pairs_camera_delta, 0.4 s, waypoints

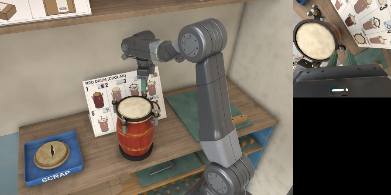R -10 -51 1118, -1 79 61, 14 -60 79, 30. Base. Camera 967, 0 -79 -62

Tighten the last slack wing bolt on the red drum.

position x=-16 y=+20 z=-31 rotation rx=+0.1 ry=-18.9 rz=-14.8
